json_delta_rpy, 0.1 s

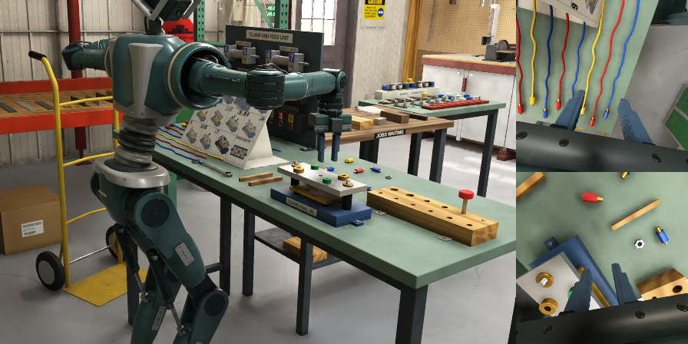R 317 -456 110, -1 -2 -100, 96 -29 0, 30. L 227 392 181, 0 0 -100, -100 0 0, 50. Base. Camera -752 -1573 506, 57 77 -28, 81 -59 3

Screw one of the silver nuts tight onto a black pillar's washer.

{"right": {"position": {"x": 13.1, "y": -4.4, "z": -5.7}, "rotation": {"roll": 0.3, "pitch": 0.2, "yaw": 4.0}}}
